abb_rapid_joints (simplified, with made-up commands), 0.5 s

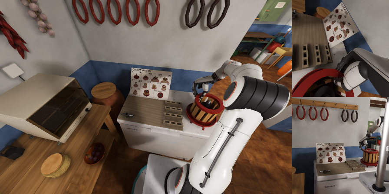R joints 20 30 80 6 72 -96, 675 -141 1058, -15 -14 -98, 69 69 -21, 19, tips 21 40 177, 34 80 178, 9 81 177, -15 61 80, -31 60 72. Torso joints 569. Base. Head 12 46. Camera 21 172 1637, 68 14 -72, 20 -98 0
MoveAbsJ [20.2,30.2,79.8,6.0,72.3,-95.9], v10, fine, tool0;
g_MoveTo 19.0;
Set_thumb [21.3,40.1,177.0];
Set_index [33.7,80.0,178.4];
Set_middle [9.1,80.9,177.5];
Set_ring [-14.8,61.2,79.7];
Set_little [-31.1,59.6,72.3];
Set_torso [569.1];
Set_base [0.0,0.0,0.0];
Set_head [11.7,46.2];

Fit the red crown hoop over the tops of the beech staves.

MoveAbsJ [20.0,30.8,80.4,6.2,71.0,-95.6], v30, fine, tool0;
g_MoveTo 4.2;
Set_thumb [25.6,78.1,163.1];
Set_index [29.8,60.9,171.2];
Set_middle [8.1,64.6,169.6];
Set_ring [-15.1,61.7,79.3];
Set_little [-30.3,59.6,72.3];
